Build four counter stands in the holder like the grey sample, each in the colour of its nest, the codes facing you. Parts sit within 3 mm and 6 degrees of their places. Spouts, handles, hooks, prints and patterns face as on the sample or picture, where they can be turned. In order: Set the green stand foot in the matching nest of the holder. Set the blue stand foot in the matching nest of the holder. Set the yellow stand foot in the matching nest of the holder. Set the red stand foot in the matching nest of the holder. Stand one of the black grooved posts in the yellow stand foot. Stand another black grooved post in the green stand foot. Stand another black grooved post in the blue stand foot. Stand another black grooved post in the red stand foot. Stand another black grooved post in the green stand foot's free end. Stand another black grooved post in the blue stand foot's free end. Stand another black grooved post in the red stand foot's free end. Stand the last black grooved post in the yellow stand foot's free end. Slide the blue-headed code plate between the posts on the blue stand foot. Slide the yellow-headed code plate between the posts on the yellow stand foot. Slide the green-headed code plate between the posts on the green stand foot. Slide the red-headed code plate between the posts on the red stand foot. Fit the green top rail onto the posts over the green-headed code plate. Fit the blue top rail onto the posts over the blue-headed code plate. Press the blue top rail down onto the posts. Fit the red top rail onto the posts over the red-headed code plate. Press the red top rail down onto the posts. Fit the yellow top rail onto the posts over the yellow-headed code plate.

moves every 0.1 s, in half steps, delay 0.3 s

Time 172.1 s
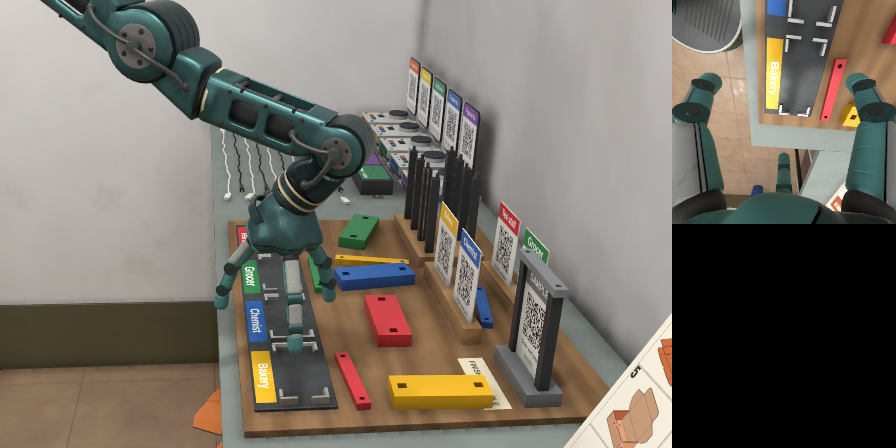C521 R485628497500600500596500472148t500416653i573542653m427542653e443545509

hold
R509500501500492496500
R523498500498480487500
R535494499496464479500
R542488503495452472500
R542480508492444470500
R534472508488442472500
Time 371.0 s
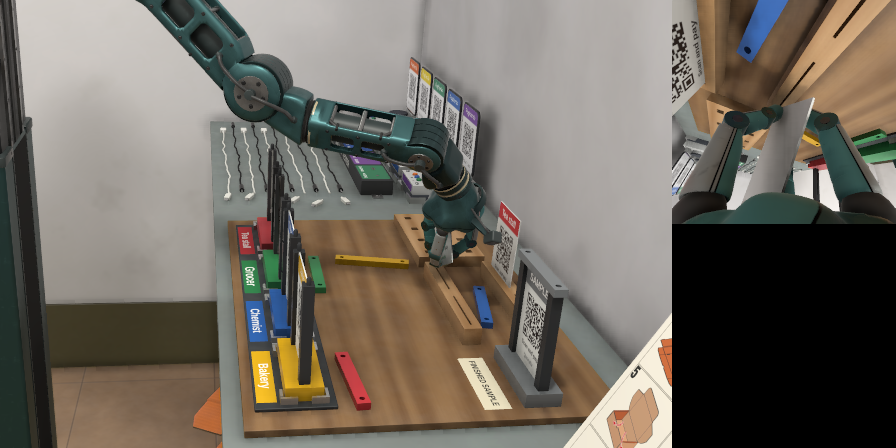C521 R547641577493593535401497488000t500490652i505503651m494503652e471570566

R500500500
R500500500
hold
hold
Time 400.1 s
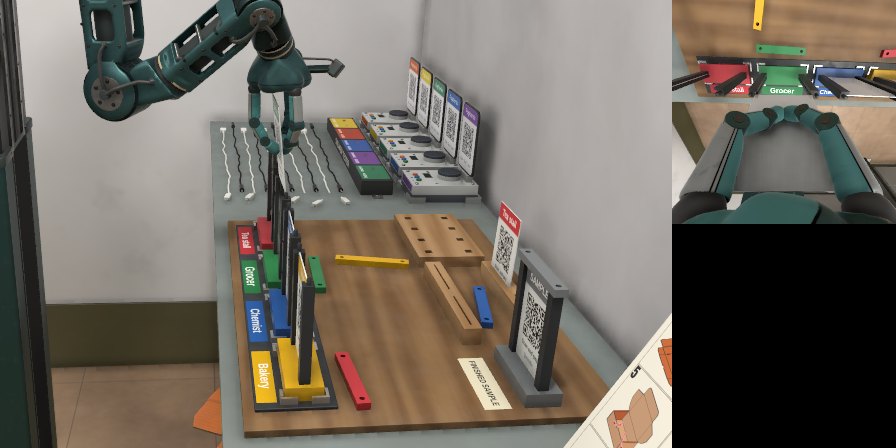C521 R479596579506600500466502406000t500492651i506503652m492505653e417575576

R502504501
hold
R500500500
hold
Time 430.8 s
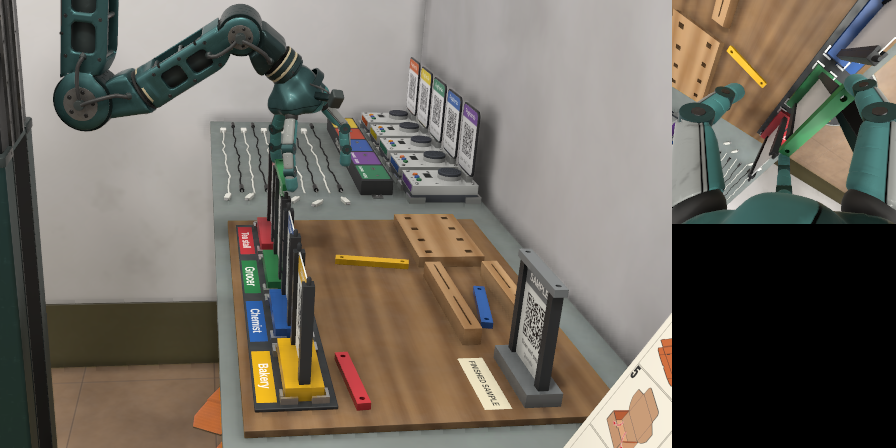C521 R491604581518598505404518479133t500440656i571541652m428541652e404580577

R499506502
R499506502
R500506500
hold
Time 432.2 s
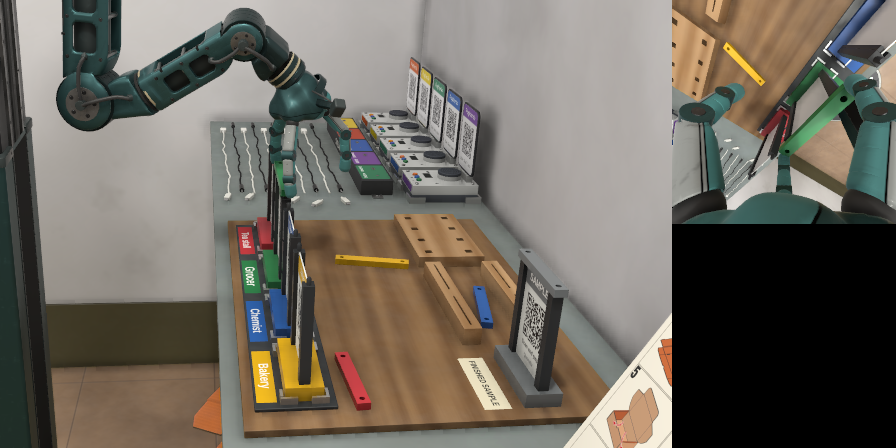C521 R490606581515598509403517480133t500440656i571541652m428541652e405580578

R498506503498500499500
R500506504497500498500
R501508503496500500500
R499510502496500500500
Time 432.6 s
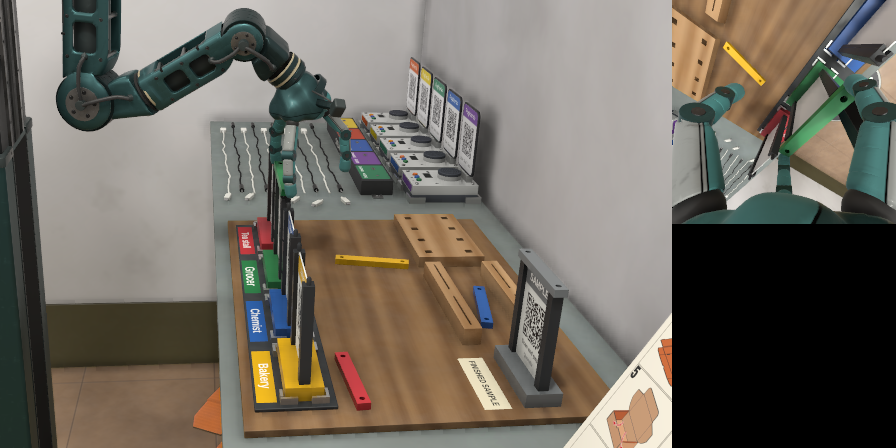C521 R490606581515599508403516480133t500440656i571541652m428541652e405580578

R499510502
R499510502498500499500
R500510500
R500510500
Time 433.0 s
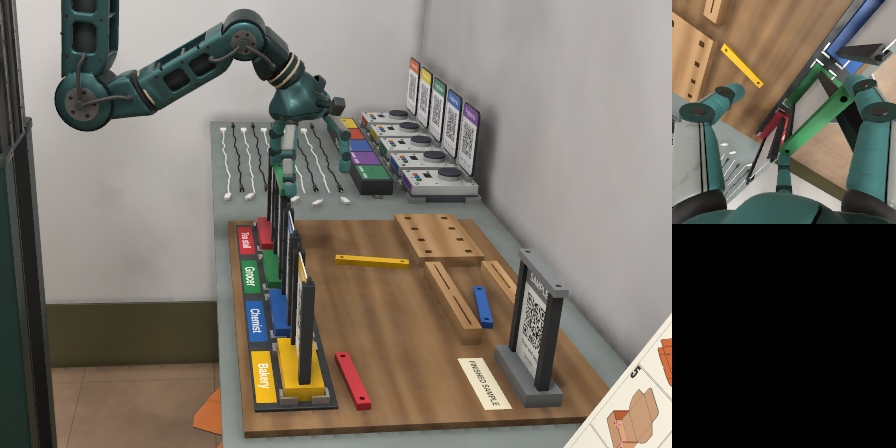C521 R490607582515599504404516479133t500440656i571541652m428541652e404580577

R499510502
R499510502
R500512500
hold
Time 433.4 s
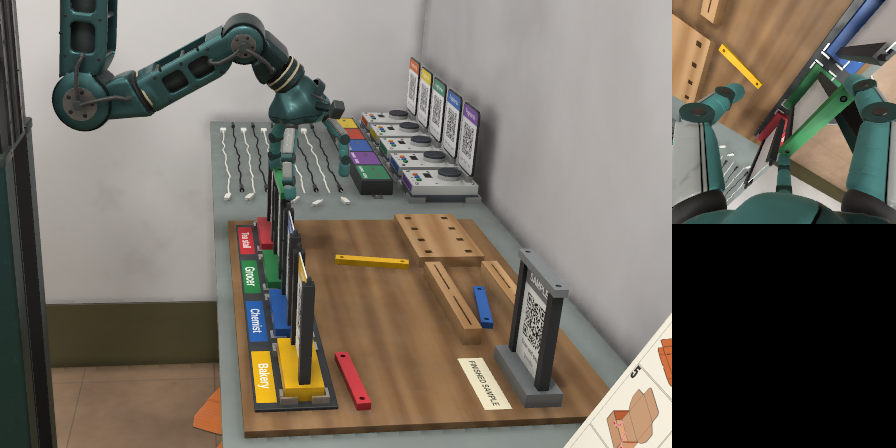C521 R490608582515599503404516479133t500440656i571541652m428542652e404580577

R500500500
hold
hold
hold
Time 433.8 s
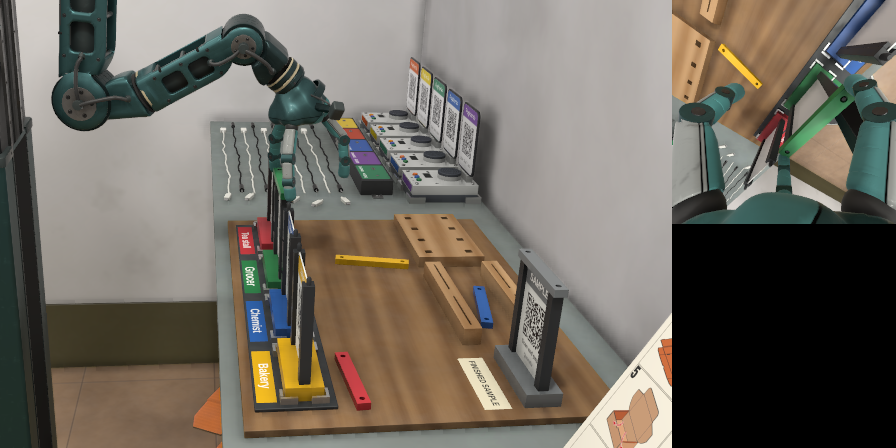C521 R490608582515599503404516479133t500440656i571541652m428542652e404580577

hold
hold
hold
hold
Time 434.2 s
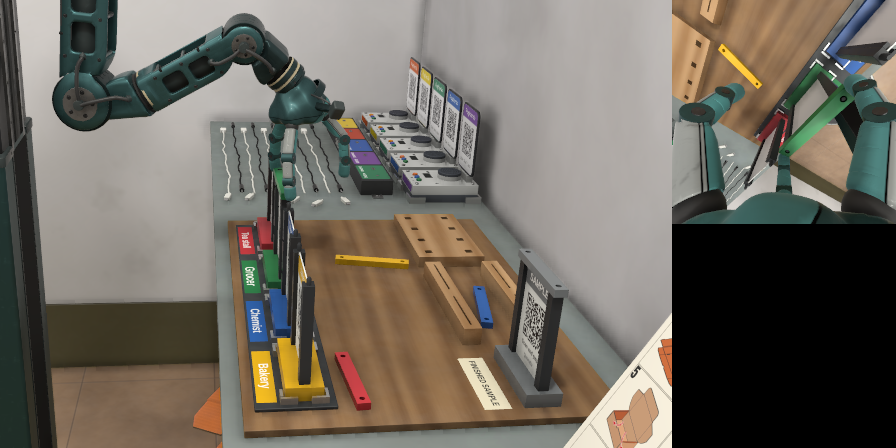C521 R490608582515599503404516479133t500440656i570541652m428542652e403580577

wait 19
Rt500499500i476486505m524486506
R498500499t500491499i486492504m515491504
Rt500479497i499500501m502499501
Rt500476495i506504498m495503498
Rt500482495i507504497m495503498
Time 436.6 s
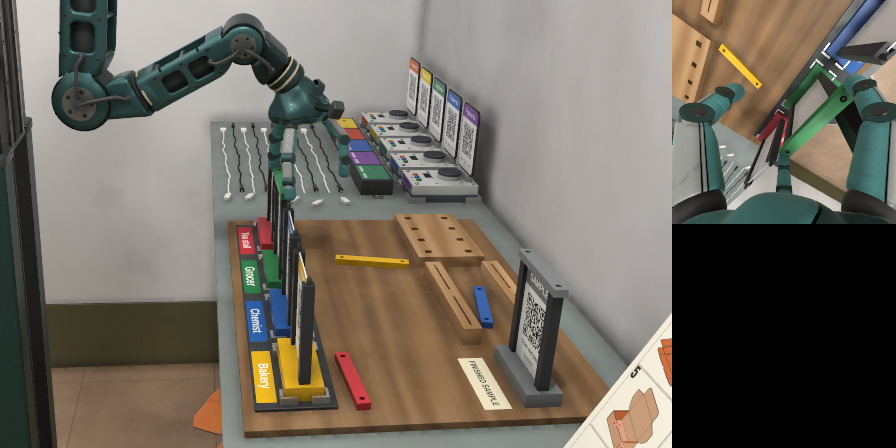C521 R490608582516599503404516479134t500439656i570541652m428542652e403580577

Rt500489496i506504497m495503497
Ri503502498m498501498
R500496500i501500500m499500500
R502480501
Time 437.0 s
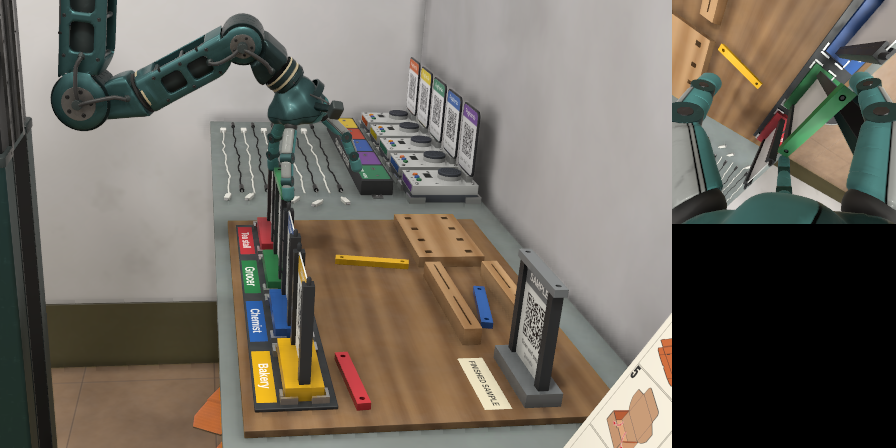C521 R490608582516599503404516479148t500414651i576544650m424544650e403580577

R505466499
R526472492
R551488483t500499499i500500499m500500499
R581506475i501500499m499500499
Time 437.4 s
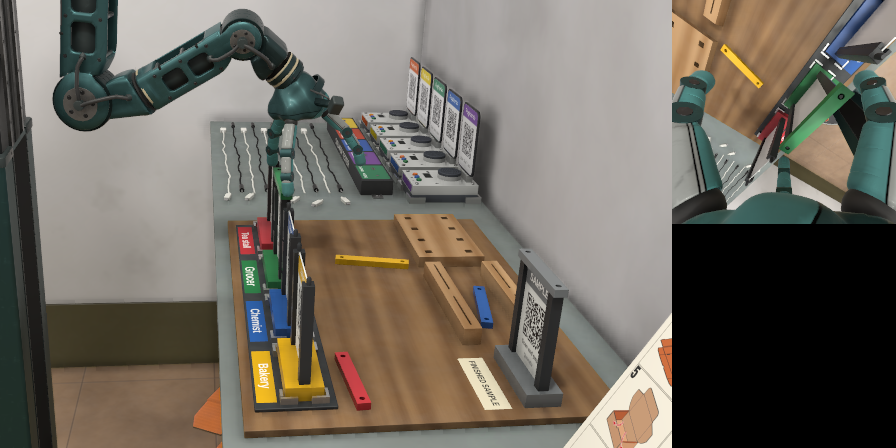C521 R490605582516599503404516479148t500410649i578545650m422545650e404580577

R604518467
R612524465
R611526467
R611526467
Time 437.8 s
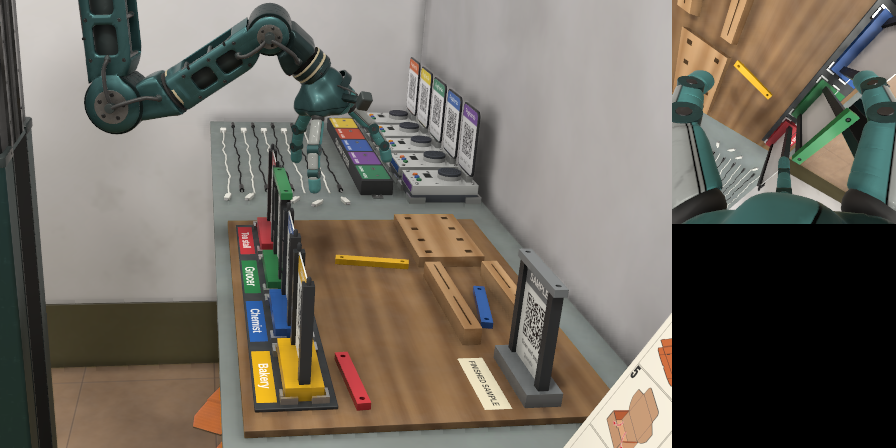C521 R503604578516599503404516479148t500410649i578545649m422545649e416580577

R611526467500502496500
R610528469500508488500
R609528470499516481500
R607528469500526472500
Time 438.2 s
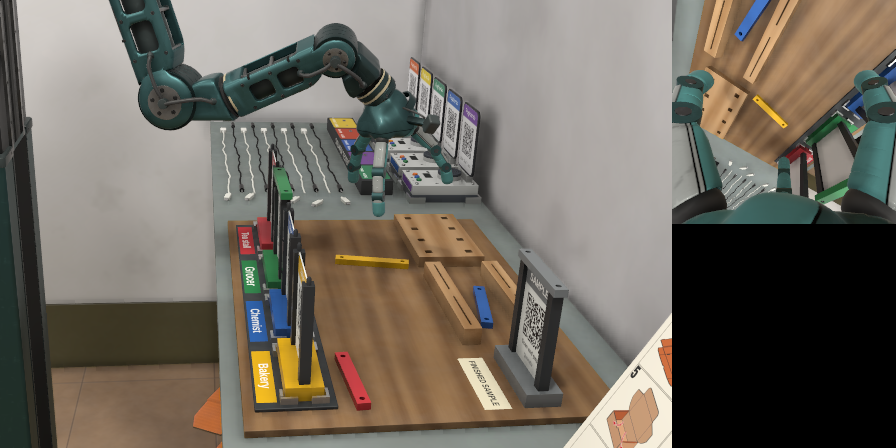C521 R528610570515599503403516479148t500409648i578545649m422545649e437577574

R605528473501532466500
R595526476502526469500
R584522479502518476500
R563516483502512485500
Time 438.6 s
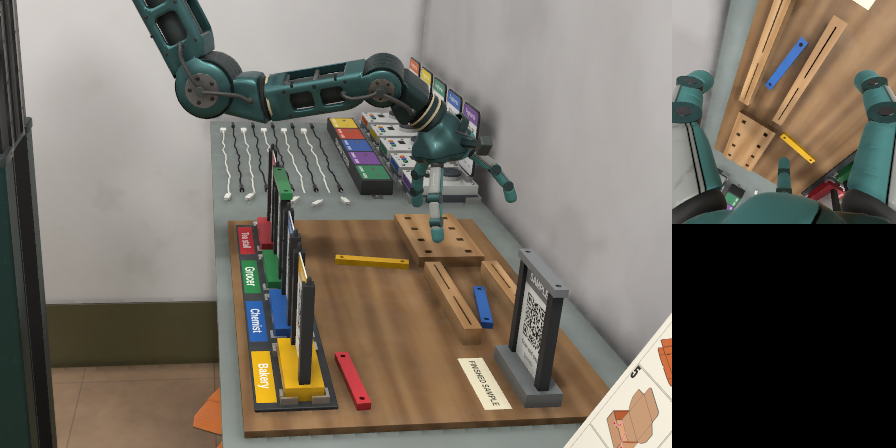C521 R552616563530596500405530493148t500409648i578545649m422545649e452571571

R540512491501506491500
R518506497
R504502500
hold
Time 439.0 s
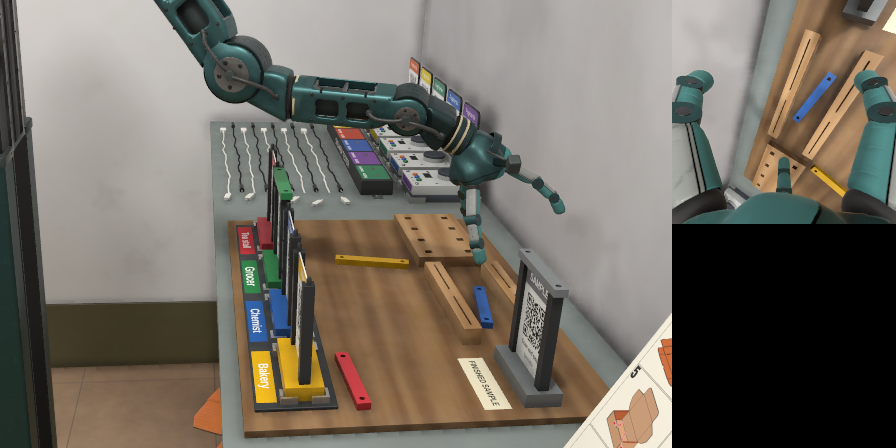C521 R569620558543590497410543505148t500409648i578545649m422545649e463564570

hold
hold
R500508500e500508500
R500524500e500524500
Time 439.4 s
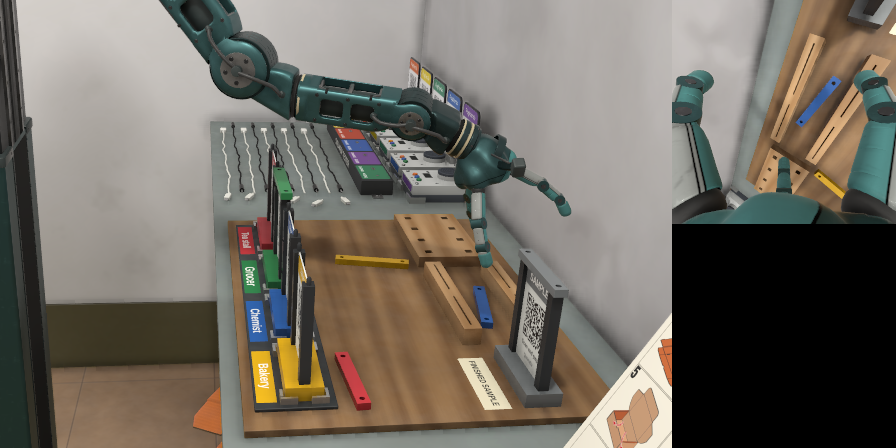C521 R570620558544590497410544506148t500409648i578545649m422545649e465563570

R500540500e503536499
R500550500e503538499
R500548500e503538499
R500544500e503538499
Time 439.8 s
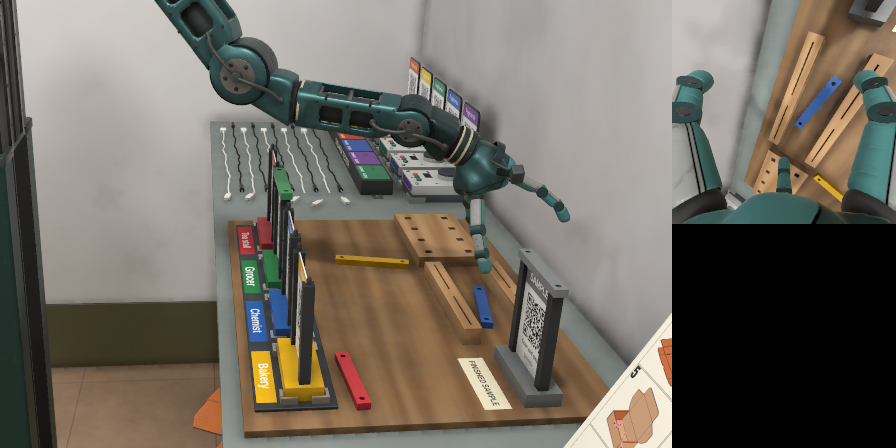C521 R570624558544590497410544506148t500409648i578545649m422545649e465565570

R500538500e500538500
R500536500e500538500
R500536500e500540500
R500534500e498542499
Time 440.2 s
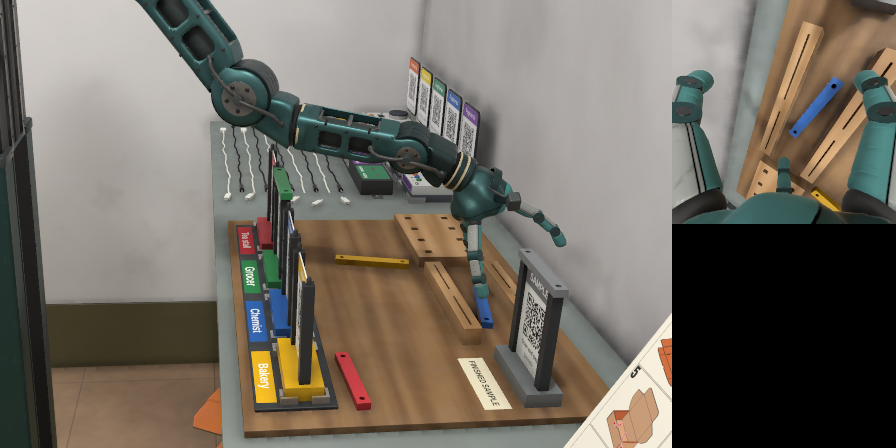C521 R570634558544590497410544506148t500409648i578545649m422545649e466573570

R500524500e496542500
R500510500
hold
hold
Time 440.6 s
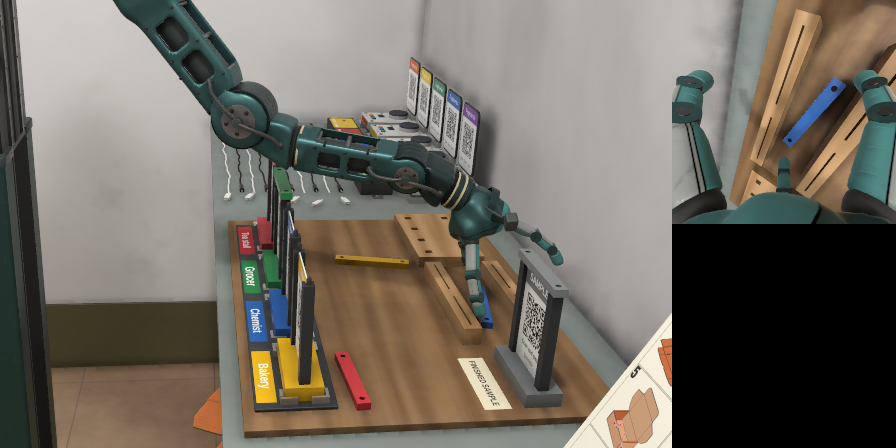C521 R570642558544590497410544506148t500409648i578545649m422545649e466582570

hold
hold
R504510500
R510520499
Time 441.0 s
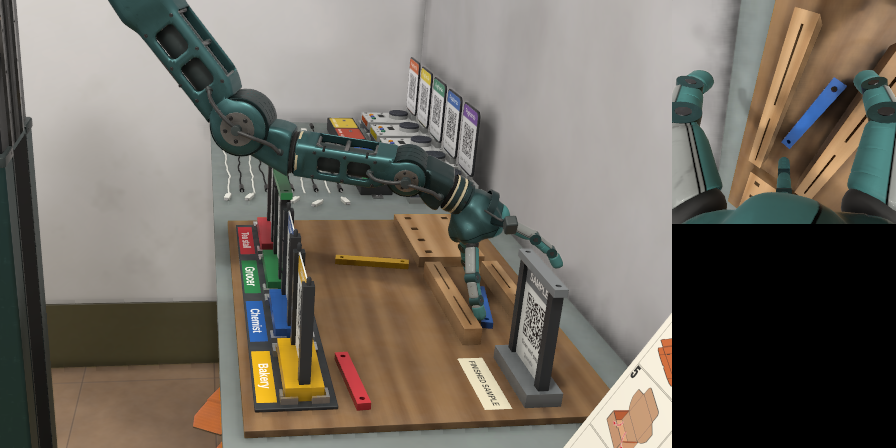C521 R570642558544590497410544506148t500409648i578545649m422545649e465585570

R510520499
R507516500t500503502i498499501m502499501
R504512500t500509504i493496503m507496503
R504508500t500512504i490494504m510494504
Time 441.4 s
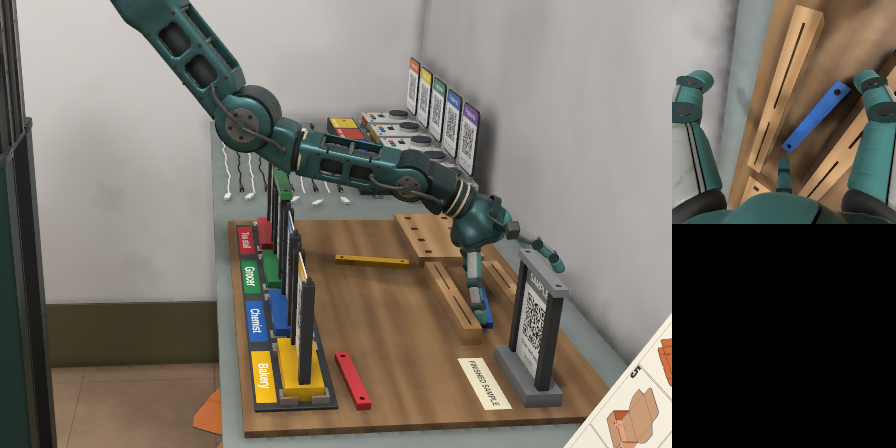C521 R572645558544590497410544506148t500409648i578545649m422545649e467583570

hold
Ri497498501m503498501
R497502501502500501500t500502500
Rt500503500
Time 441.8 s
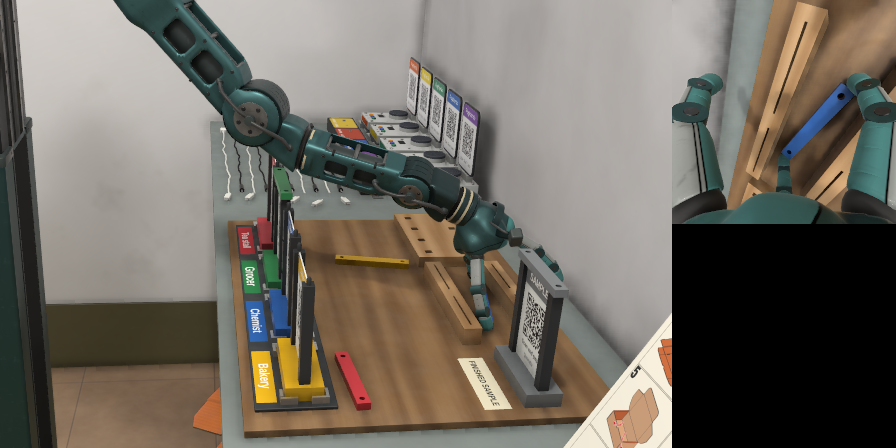C521 R573647558544590497410544506148t500419652i573542651m427542651e470581569

R500500500t500502500
Rt500502500
hold
hold
Rt500498501i494496503m506496503
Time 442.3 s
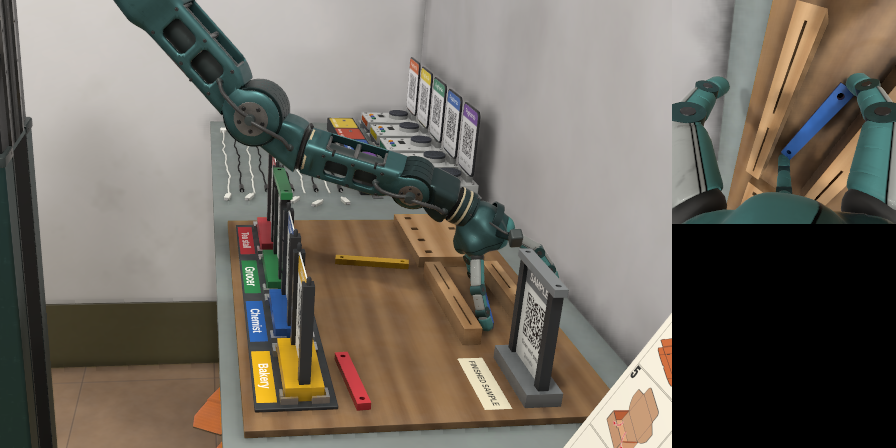C521 R573647558544590498410544506146t500424653i573542651m427542651e470580569

R500498500t500504501i486492504m513492504
R496480500t500511502i478487505m522487505
R491462499t500515502i474485505m526485505
R478452494500498500500t500511502i474485505m526485505
R464450491500496500500
R447450488500494500500
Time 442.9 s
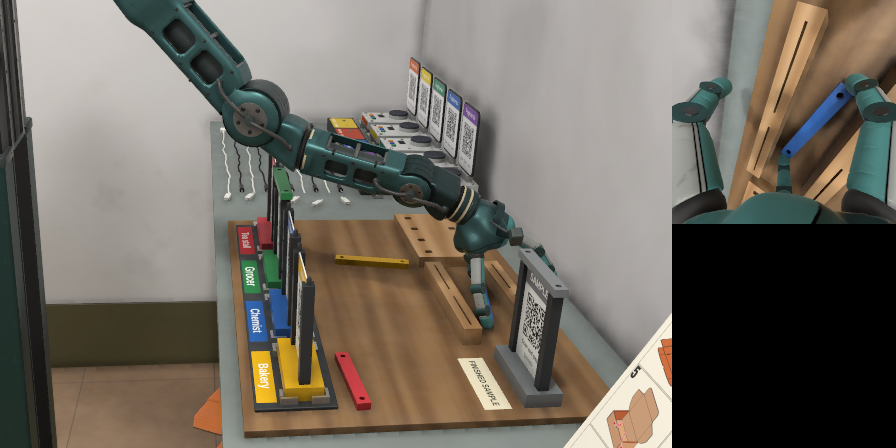C521 R572646558543590498410544506141t500429654i571541652m428541652e469581569

R437450485500492500500t500501500
R425452482500488500500
R414452481500486500500
R405452477500484500500
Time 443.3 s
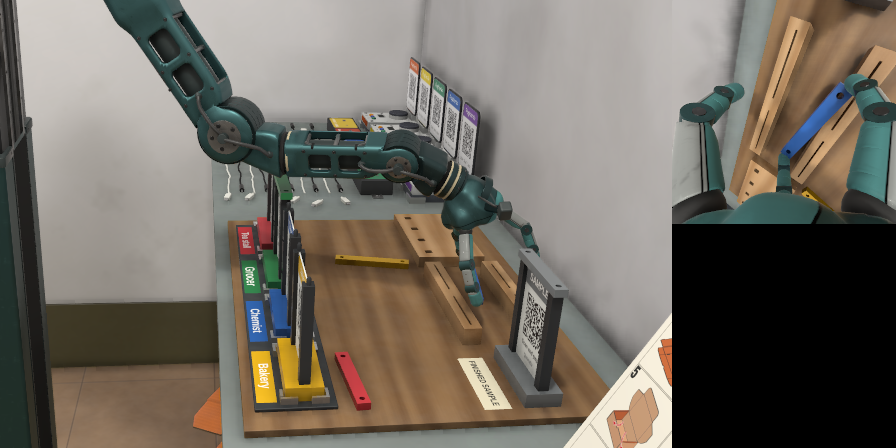C521 R565635556544590499410544503133t500439656i571541652m429541652e459589569

R400450477500484500500
R400450477500488500500
R400452477500492500500
R400452477
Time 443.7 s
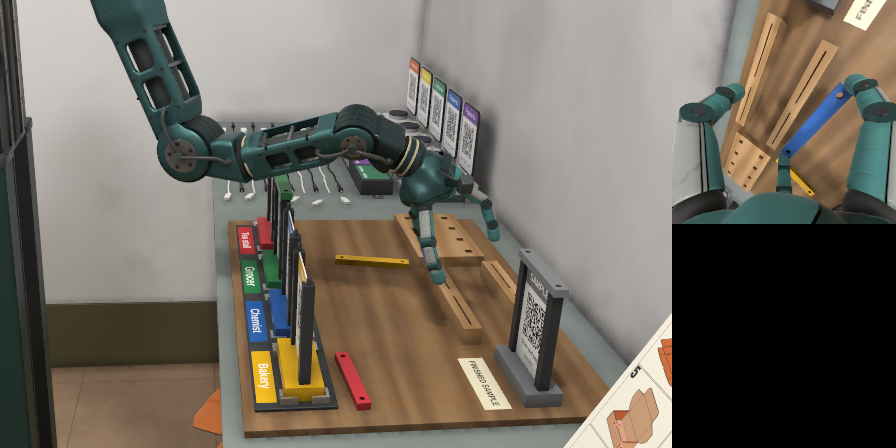C521 R546624552544590503410544494133t500440656i571541652m429541652e444596568

R398450476501498503500
R398450476
R402454478
R414460481
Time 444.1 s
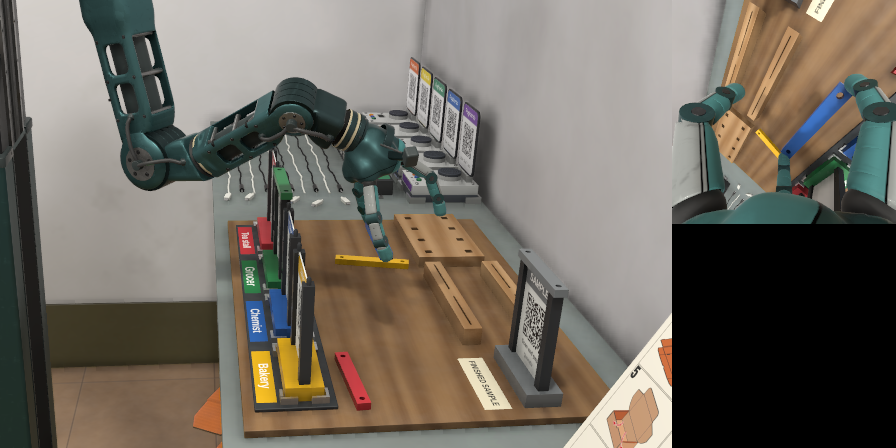C521 R524614548545589505411545489133t500440656i571541652m429541652e430600569

R427468483
R448484486
R470498492
R487502495
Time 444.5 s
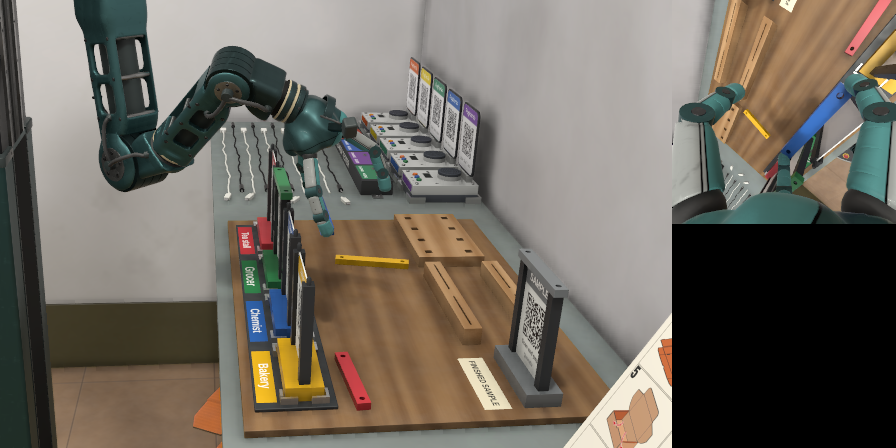C521 R503604543544590506411544488133t500440656i571541652m429541652e422602570

hold
hold
hold
hold
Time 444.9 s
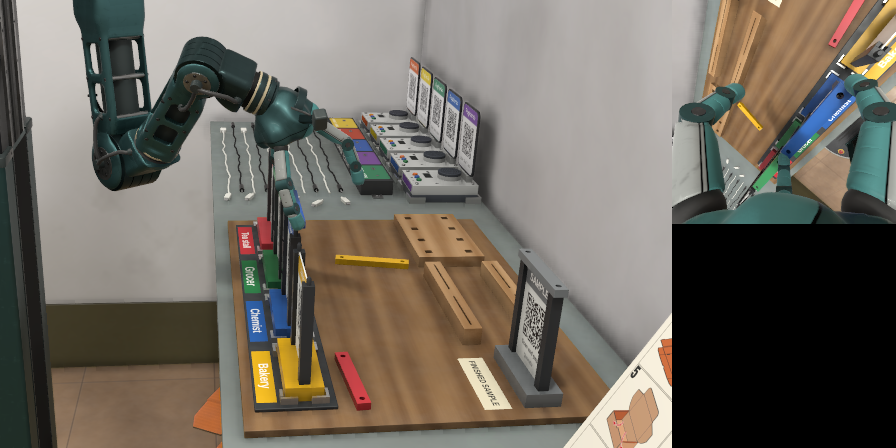C521 R495602542544590506411544488133t500440656i571541652m429541652e419602571

R501502498500500504500
R499504497499500509500
R499504497
R501504498499500502500
R500506500
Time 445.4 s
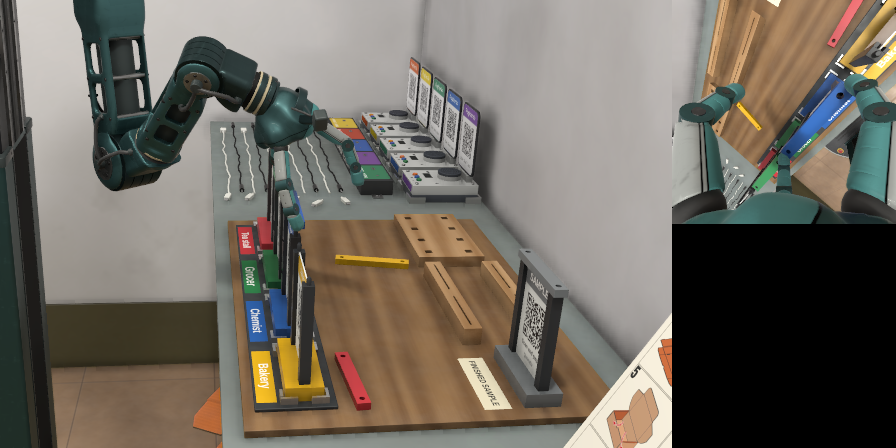C521 R495602541542590506410543488133t500440656i571541652m429541652e420602570

R499506502
R500508500
R500508500
R500510500
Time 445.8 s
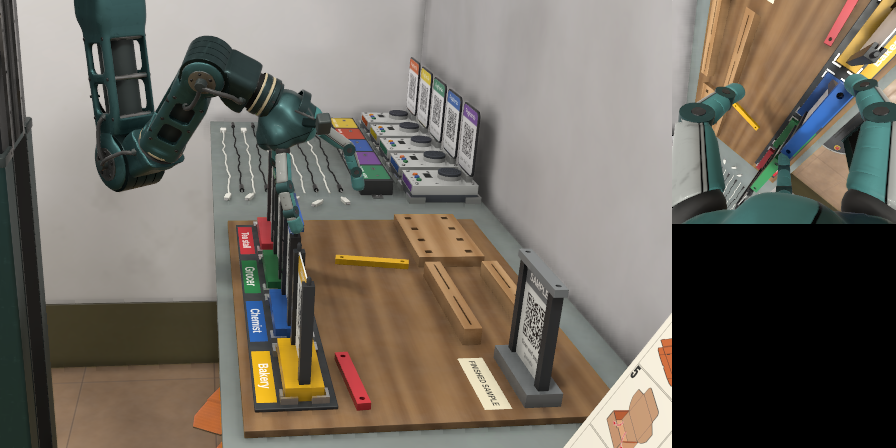C521 R495603541540592505409540488133t500440656i571541652m429541652e421602570

R500512500
R499510502
R499512502
R502500501
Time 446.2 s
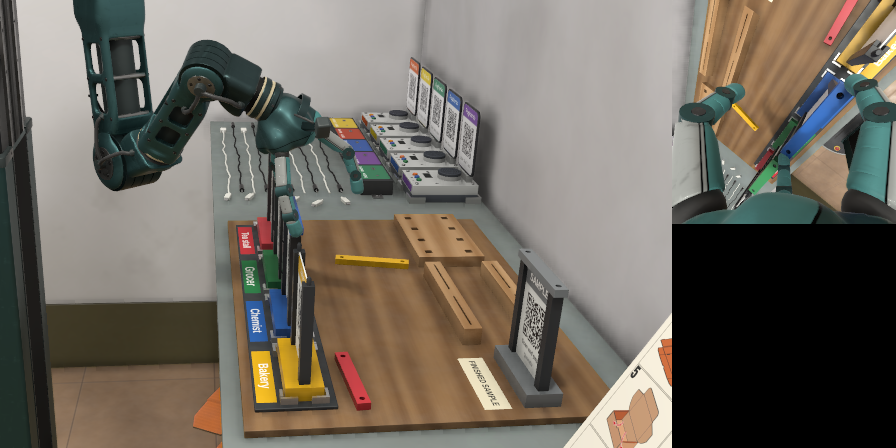C521 R494605541540592505409540488133t500440656i571541652m429541652e420602571

R502496501
hold
hold
hold
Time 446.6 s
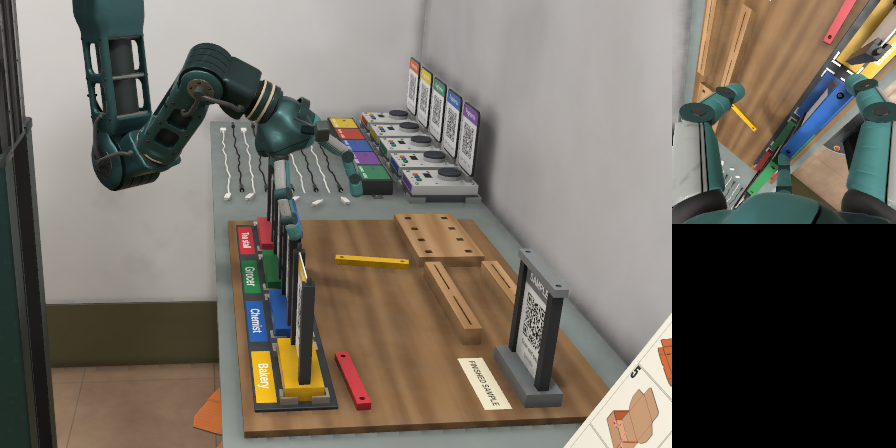C521 R494605541539592505409540488133t500440656i571541652m429541652e420602571

hold
R500498500
R500496500t500495500i480488505m520489505
Rt500482498i493496503m506496503
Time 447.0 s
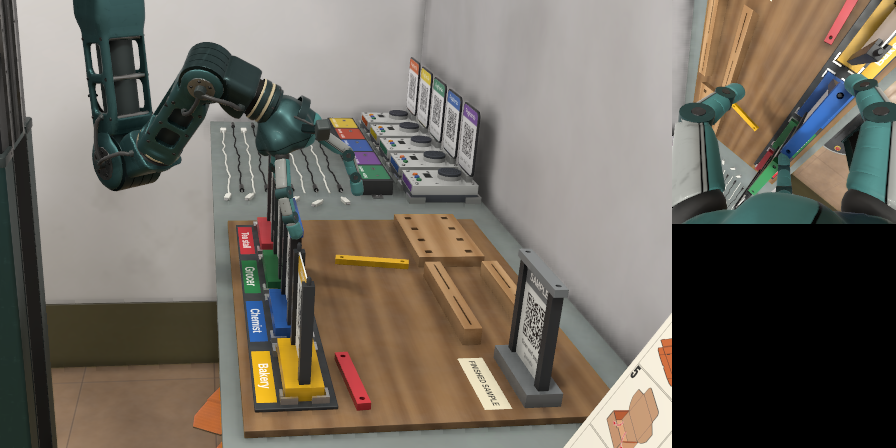C521 R494605541540592506409540488133t500440656i571541652m429541652e419602571

Rt500473495i504502499m496502499
Rt500477494i506504498m494503498
Ri507504497m494503497
Rt500495498m496502498
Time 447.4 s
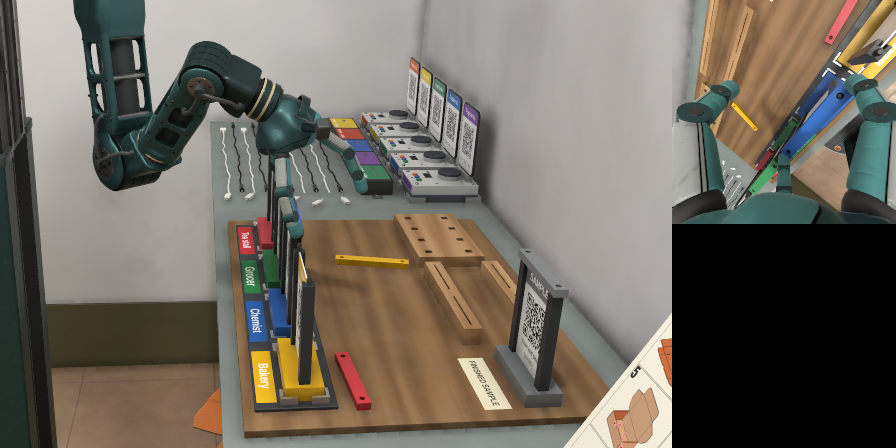C521 R494605541540592506409540488142t500429655i572541652m428542652e420602571

Ri501501499m499501499
hold
hold
hold
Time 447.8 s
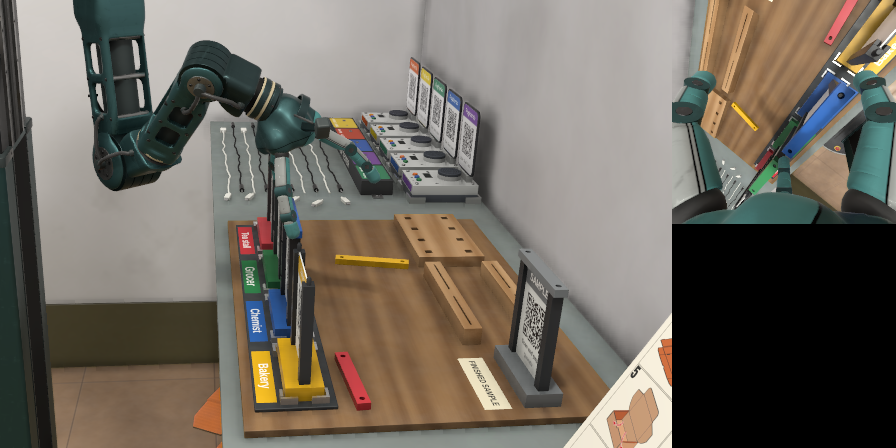C521 R494605541540592505409540488148t500411650i578545649m422545649e420602571

hold
R500496500
R500486500e500484500
R500474500e499472502
R500476500e498472503
R499488502e499486502
hold
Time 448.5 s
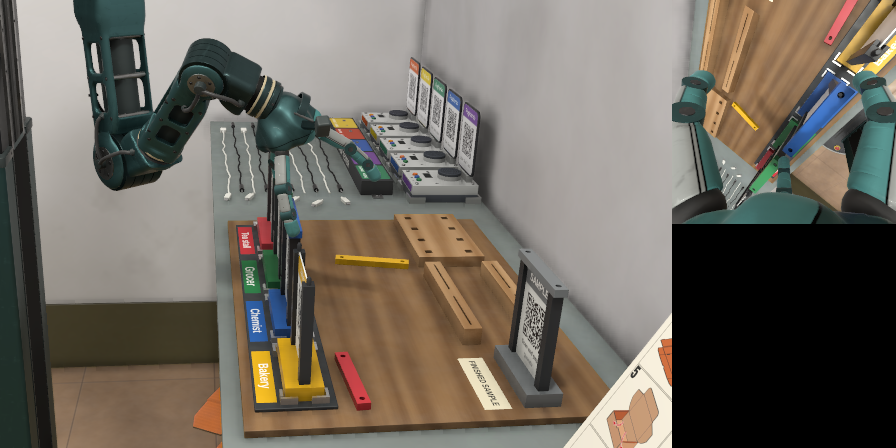C521 R494603541540592505409540488148t500410650i578545649m423545649e420601571

R500500500
hold
hold
R488498497499500506500t500505503i499499501m501500501
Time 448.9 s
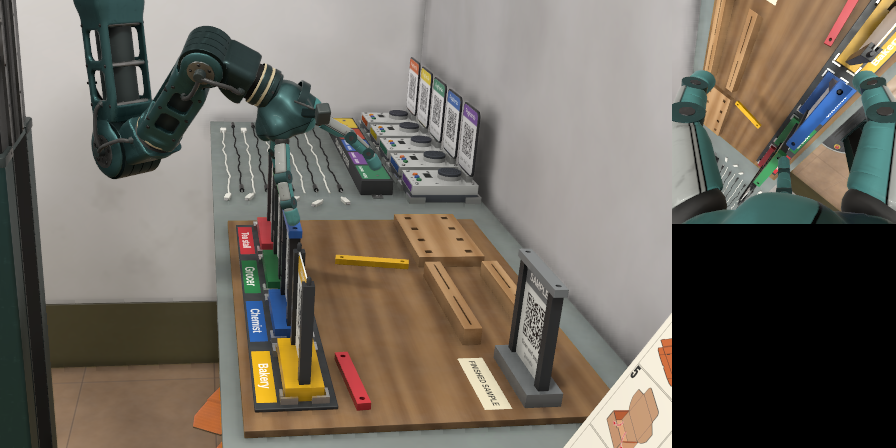C521 R494600541540592505409540488148t500410650i578545649m423545649e420597571

R476498498497500517500t500511503i494497503m506497503
R470500496496500530500t500514502i490494503m509495503
R472502496495500541500i490494502m510494502
R475506495495500541500t500503500i491495501m509495501
R480510498495500536500i491495500m510494500
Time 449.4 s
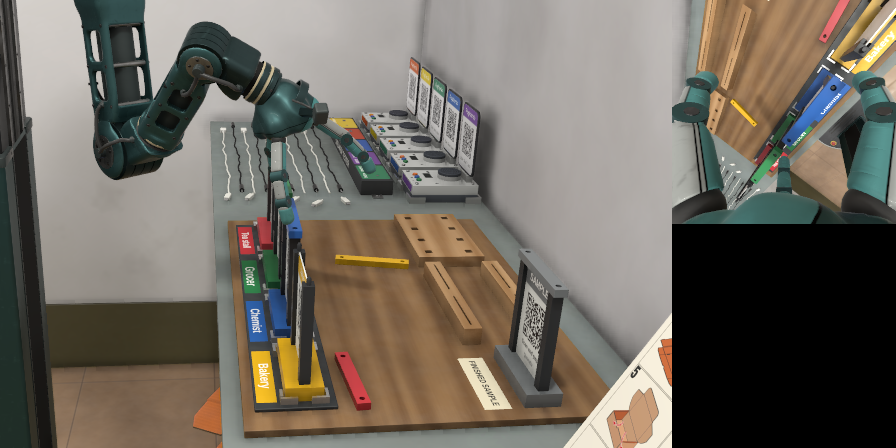C521 R492600541534594504407535488148t500415652i576544650m424544650e421597570

R487514499497500526500t500502500i490494500m510494500
R493516500497498512500t500507500i490494500m510494500
R497510501500500504500t500509500i490494500m510494500
Rt500509500i490494500m510494500
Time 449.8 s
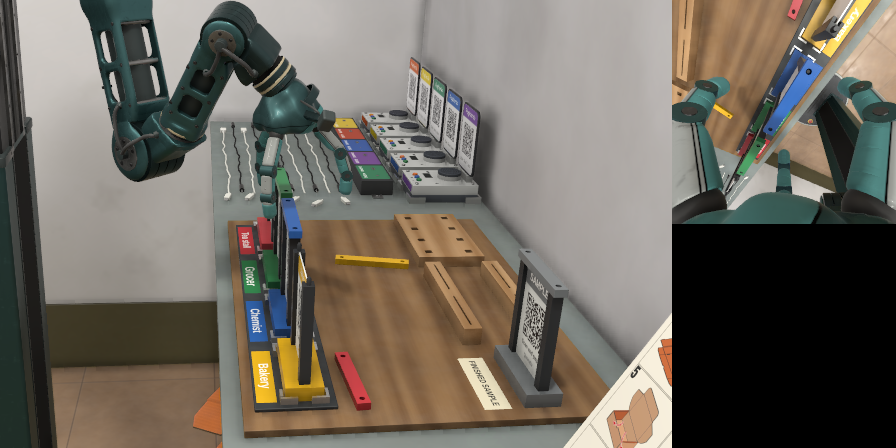C521 R485601540506600501401506487132t500424653i564537653m436537653e430595564

R500500500500500500500t500508500i490494500m510494500
Rt500508500i490494500m510494500
Rt500508500i490494500m510494500
R502506501t500509500i490494500m510494500
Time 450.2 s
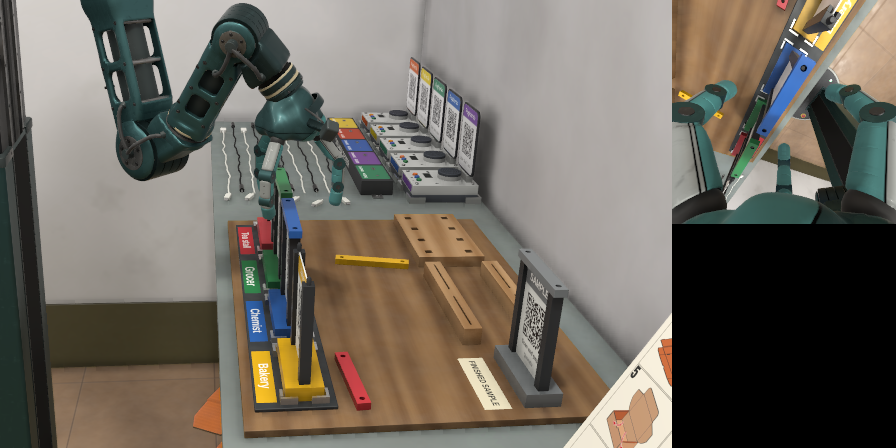C521 R484603540500600500401500487107t500433653i551530652m449530652e431595564

R503516499500498500500t500509500i490494500m510494500
R501532498t500509500i490494500m510494500
R501546498t500510500i496497500m504497500
R500564500t500512500i496497500m504497500
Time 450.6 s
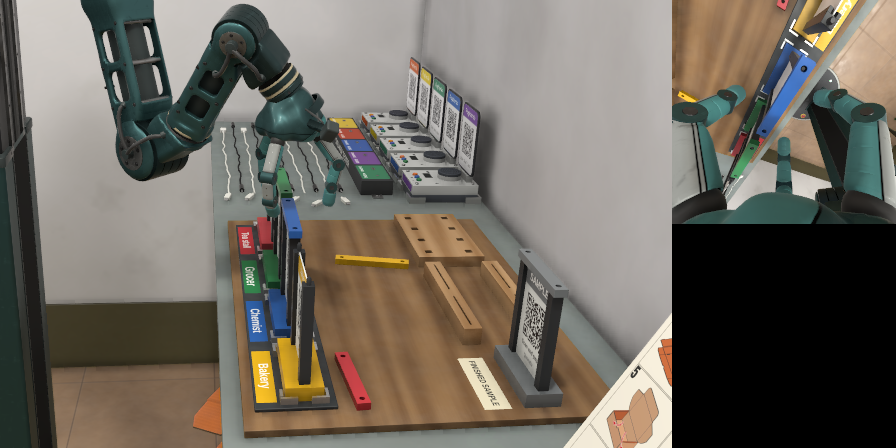C521 R484604540500600500401500487082t500443653i540523652m460523652e431595564

R500580500t500512500i497498500m503498500
R499582502t500502500i498499500m502499500
R499574502498500499500t500505498i492495498m508495498
R500554500t500505499i499500500m501500500
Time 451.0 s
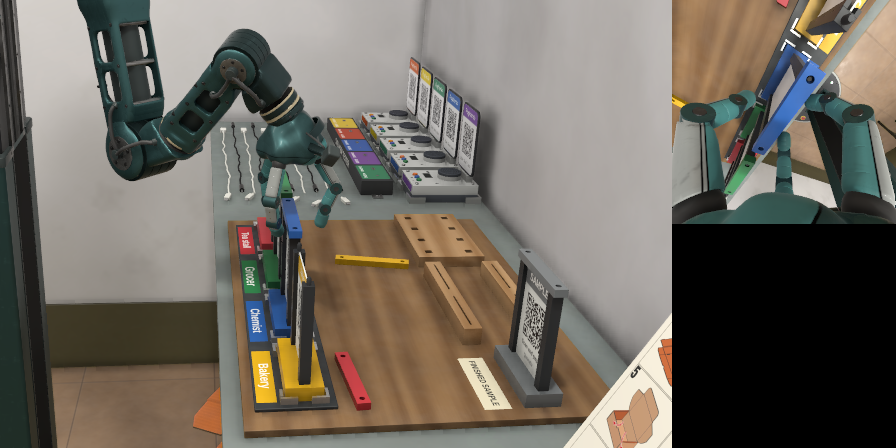C521 R485614540500600500401500486062t500456653i532518653m468518653e425596568

R500534500t500506499i495497499m505497499
R500522500t500499501i503502501m497502501
R500518500t500501501
R500516500500500500500
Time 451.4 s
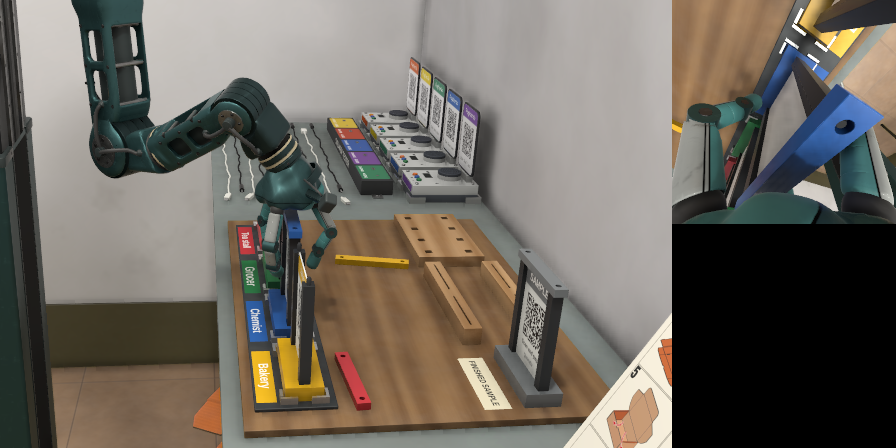C521 R484630540500600500401500486048t500464652i526515652m474515652e418597574

R500516500t500502500
R500518500501500503500
R499524502
R497526501
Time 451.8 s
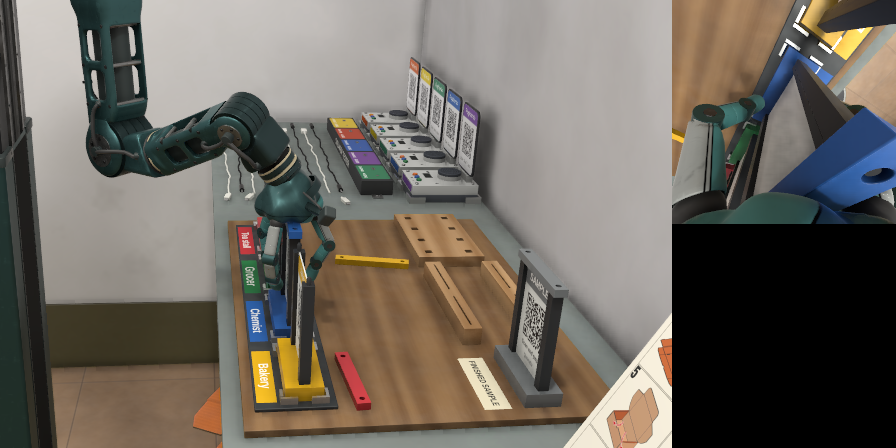C521 R485634540500600500401500486050t500466653i528516652m472516652e417598575

R497530501503500506500
hold
hold
R497522501501500505500
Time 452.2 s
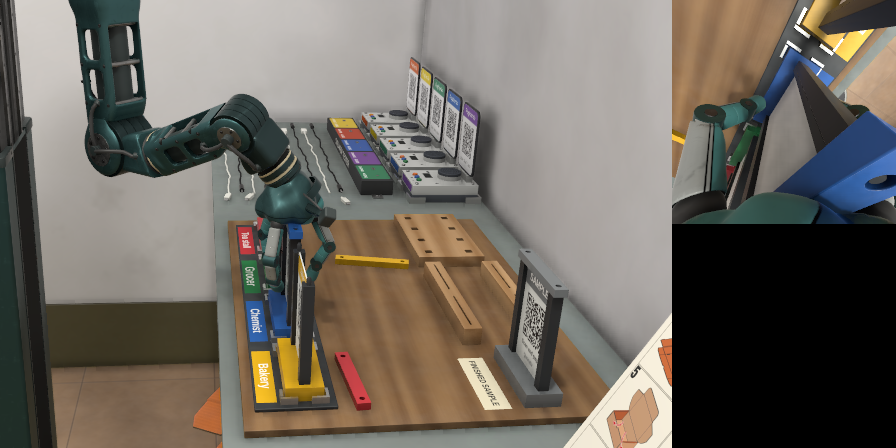C521 R485634540501600499401501486050t500466653i529517653m471517653e417597575

R497514501501500503500
R497504501
R498494499
R500494500
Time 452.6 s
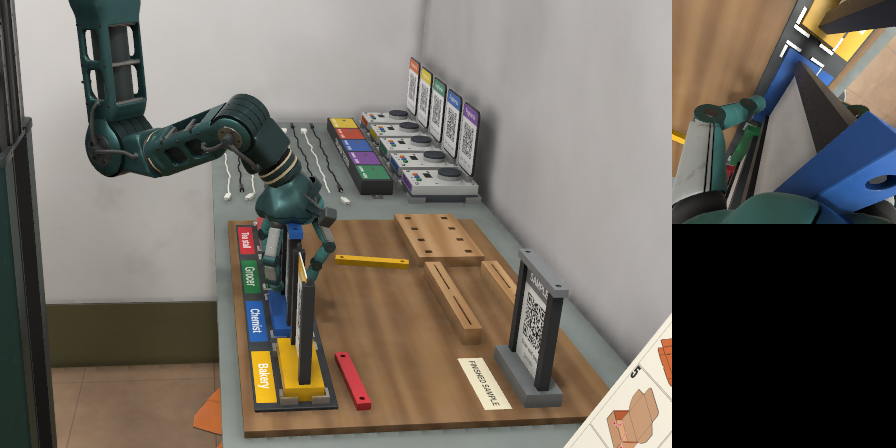C521 R485634540501600500401501486050t500466653i529517653m471517653e417597574

R500496500500500500500
hold
hold
R500498500
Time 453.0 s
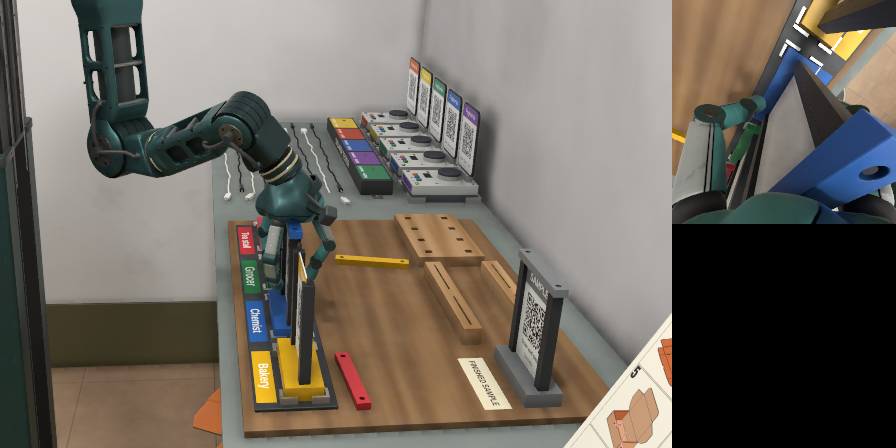C521 R485634540500600500401500486050t500466653i529517653m471517653e417598574

R500490500e500490500
R500476500e500476500
R500462500e500464500
R500452500e503458499
